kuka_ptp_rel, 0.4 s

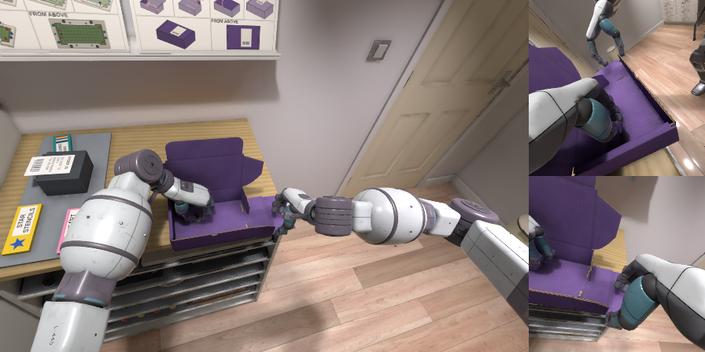R joints 75 45 -64 127 27 -95 99, 647 -106 932, 12 23 -97, 89 -46 0, 58, tips 21 19 153, 30 97 154, 6 97 154. L joints 86 32 -59 74 98 -83 -70, 777 113 901, 0 -1 -100, 24 97 -1, 0, tips 22 -52 151, 29 -70 153, 6 -72 153. Torso joints 467. Base. Camera 330 243 1630, 52 -42 -74, -49 -86 14

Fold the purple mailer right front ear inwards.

R: PTP_REL {A1 -2.39, A2 -1.11, A3 1.97, A4 -2.66, A5 -1.73, A6 5.78, A7 3.03}
R: GRIP(57.7)
L: PTP_REL {A1 0.05, A2 0.08, A3 -0.14, A4 0.09, A5 0.09, A6 0.10, A7 0.03}
L: GRIP(10.0)
